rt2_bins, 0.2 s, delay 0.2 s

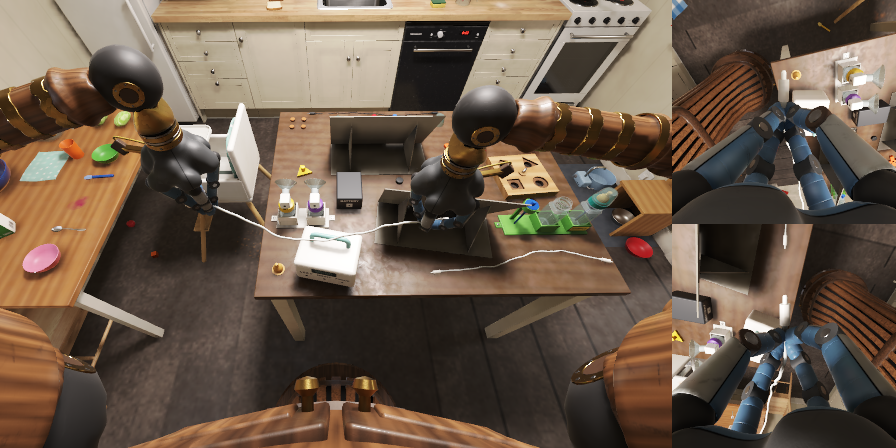R 465 -209 393, 5 -1 -100, -83 56 -4, 0, tips 0 -9 180, 13 1 177, 2 10 180, -9 2 181. L 481 281 430, 0 0 -100, 84 55 -1, 1, tips 0 11 182, 9 0 183, 0 -9 183, -9 1 183. Base. Head 0 57. Camera 106 0 939, 54 0 -84, 0 -100 0

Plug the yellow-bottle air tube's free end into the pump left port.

0 120 155 106 124 122 152 255 128 132 125 123 128 124 128 123 123 133 128 122 129 126 124 128 129 101 255 128 124 125 122 128 122 128 134 122 134 128 122 128 128 128 128 128
